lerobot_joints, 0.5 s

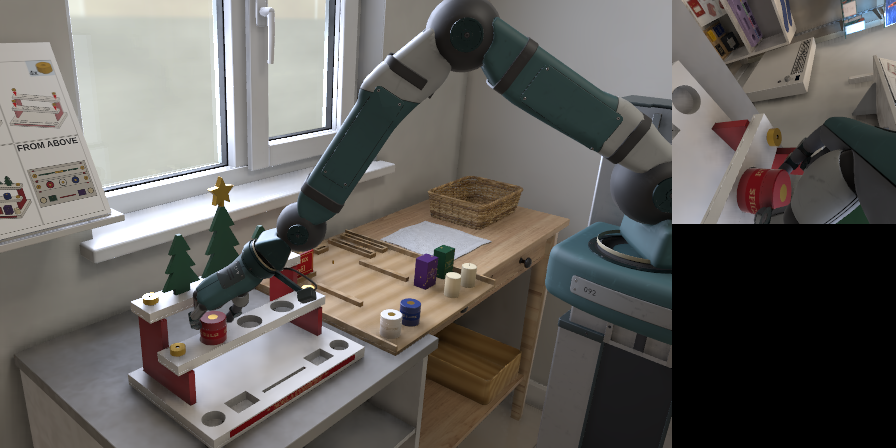R joints 52 50 99 -17 -47, 449 -514 939, -15 -51 -85, 96 -28 0, 25, tips 15 19 124, 15 73 125, 6 45 63. Torso joints 740. Base. Camera 939 222 1439, -68 -64 -35, -70 72 3
{"j1.pos": 51.7, "j2.pos": 50.3, "j3.pos": 99.4, "j4.pos": -17.1, "j5.pos": -46.6, "grip.pos": 26, "thumb_x.pos": 15.1, "thumb_y.pos": 19.2, "thumb_z.pos": 124.2, "index_x.pos": 15.0, "index_y.pos": 72.6, "index_z.pos": 125.2, "middle_x.pos": 6.3, "middle_y.pos": 44.9, "middle_z.pos": 62.9, "t1.pos": 739.8, "forward.pos": 0.0, "left.pos": 0.0, "turn_left.pos": 0.0}

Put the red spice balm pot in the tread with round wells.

{"j1.pos": 51.6, "j2.pos": 51.5, "j3.pos": 99.0, "j4.pos": -17.9, "j5.pos": -46.6, "grip.pos": 10, "thumb_x.pos": 15.5, "thumb_y.pos": 32.1, "thumb_z.pos": 122.1, "index_x.pos": 16.4, "index_y.pos": 60.0, "index_z.pos": 122.8, "middle_x.pos": 6.3, "middle_y.pos": 44.9, "middle_z.pos": 62.8, "t1.pos": 739.8, "forward.pos": 0.1, "left.pos": 0.0, "turn_left.pos": 0.0}
